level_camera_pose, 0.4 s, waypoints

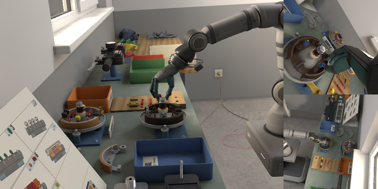R 50 370 998, -6 100 7, -98 -5 -17, 14, tips 13 26 104, 20 53 106, 5 53 105. Base. Camera 463, -2 34 94, 100 5 0
R512592499494600507402495483014t500500500i500500500m500500500 B500500500

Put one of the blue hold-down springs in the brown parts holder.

R512599499494600506402495483015
